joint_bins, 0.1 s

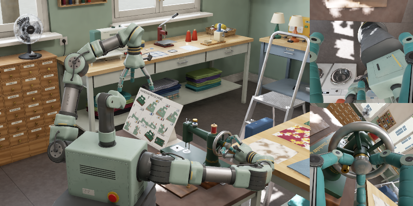R joints 69 69 -84 70 -11 69 123, 588 -370 215, 52 85 0, 80 -49 33, 32, tips 0 -24 132, 21 12 132, -21 11 132. L joints 151 7 -107 64 -88 144 -88, 373 26 552, 0 0 -100, 0 -100 0, 142, tips 0 82 147, 71 -41 147, -71 -41 147. Torso joints 306. Base. Camera -1244 -654 1150, 88 32 -36, 34 -94 0

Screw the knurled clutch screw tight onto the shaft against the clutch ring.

130 128 124 128 131 128 149 32 128 128 128 128 128 128 128 128 128 128 128 128 128 128 128 128 255 128 128 128 128 128 128 128 128 128 128 128 128 128
